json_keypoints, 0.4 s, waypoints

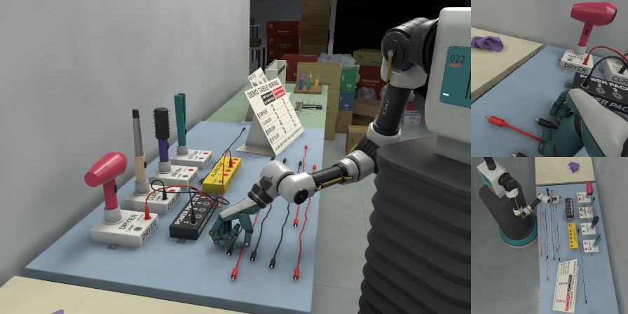R 407 -318 808, 30 38 -87, 78 -62 0, 14, tips 17 27 107, 17 67 108, 6 43 74, -9 40 63, -21 39 58. Base. Camera 803 469 1379, -44 -83 -34, -89 46 0
{"arm": {"points": [370.4, -363.2, 912.8, 393.6, -307.4, 807.8, 419.9, -328.2, 807.9], "thumb": [17.2, 26.5, 106.8], "index": [17.4, 67.0, 107.7], "middle": [6.1, 43.2, 74.0], "ring": [-9.4, 40.1, 63.4], "little": [-21.1, 38.6, 58.4]}, "base": [0.0, 0.0, 0.000]}

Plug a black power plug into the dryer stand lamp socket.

{"arm": {"points": [370.4, -363.6, 915.5, 393.7, -307.9, 810.5, 419.7, -328.4, 810.6], "thumb": [17.4, 26.9, 106.7], "index": [17.3, 66.4, 107.6], "middle": [6.0, 43.0, 73.6], "ring": [-9.6, 40.1, 66.1], "little": [-20.3, 38.5, 58.6]}, "base": [-0.1, 0.0, 0.001]}
